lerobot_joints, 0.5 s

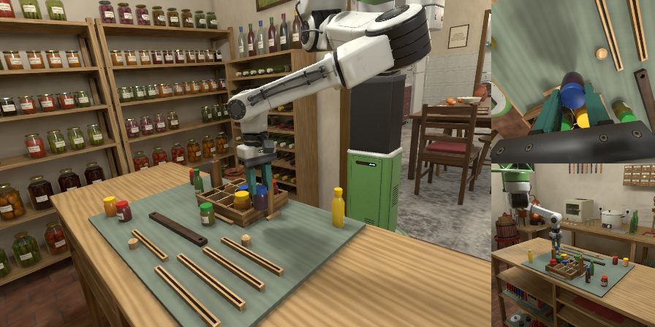R joints -59 81 115 120 -69 -73 39, 650 -1 144, 1 1 -100, 97 -25 0, 36. Torso joints 608. Base. Camera 1138 503 430, -63 -72 -29, -73 68 -9
{"j1.pos": -58.8, "j2.pos": 81.2, "j3.pos": 115.0, "j4.pos": 119.6, "j5.pos": -68.8, "j6.pos": -73.4, "j7.pos": 38.7, "grip.pos": 39, "t1.pos": 607.5, "forward.pos": 0.0, "left.pos": 0.0, "turn_left.pos": 0.0}

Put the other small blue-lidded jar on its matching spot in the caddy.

{"j1.pos": -41.5, "j2.pos": 78.7, "j3.pos": 104.9, "j4.pos": 120.6, "j5.pos": -72.5, "j6.pos": -83.6, "j7.pos": 14.7, "grip.pos": 0, "t1.pos": 607.0, "forward.pos": 0.1, "left.pos": 0.0, "turn_left.pos": 0.0}
